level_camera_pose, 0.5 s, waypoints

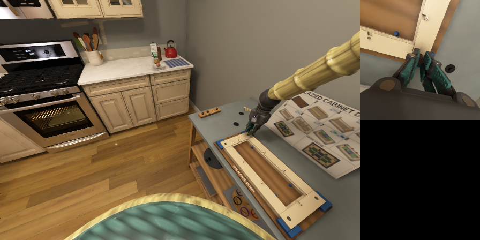R 429 543 490, 0 100 0, -39 0 92, 13. Base. Camera 618, 0 68 73, 100 0 0
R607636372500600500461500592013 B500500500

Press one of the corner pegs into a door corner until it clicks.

R607637372500600500461500592000
